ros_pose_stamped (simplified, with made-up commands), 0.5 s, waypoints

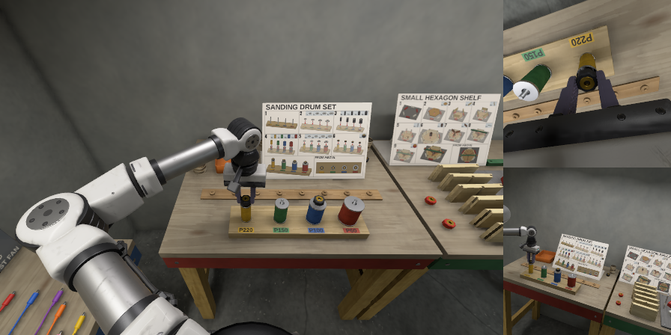R 686 17 131, 0 0 -100, 5 100 0, 29. Base. Head 0 41. Camera 254 0 633, 75 0 -66, 0 -100 0
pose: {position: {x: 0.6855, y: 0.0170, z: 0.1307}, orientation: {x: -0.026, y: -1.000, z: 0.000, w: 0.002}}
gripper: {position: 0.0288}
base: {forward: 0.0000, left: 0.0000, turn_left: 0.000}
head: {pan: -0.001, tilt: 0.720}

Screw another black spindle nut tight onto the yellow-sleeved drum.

pose: {position: {x: 0.6865, y: 0.0180, z: 0.1317}, orientation: {x: -0.035, y: -0.999, z: 0.000, w: 0.002}}
gripper: {position: 0.0468}
base: {forward: 0.0001, left: 0.0000, turn_left: 0.000}
head: {pan: -0.002, tilt: 0.720}
